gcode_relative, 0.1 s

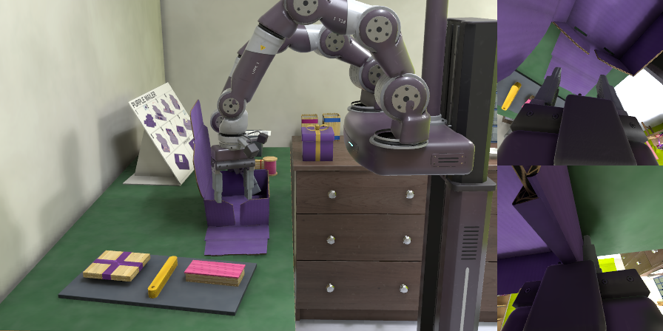R 401 -103 26, -40 -1 -91, 3 -100 0, 14. L 446 177 106, 2 0 -100, -93 -36 -2, 65. Base. Camera 357 1437 561, 4 -96 -29, -100 -3 -2

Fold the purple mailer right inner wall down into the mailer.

T1 G91 G1 X0.0 Y0.0 Z0.0 A0.0 B0.0 C0.0 S9.9
T2 G91 G1 X-0.6 Y9.0 Z-3.7 A-0.2 B0.5 C7.1 S75.0
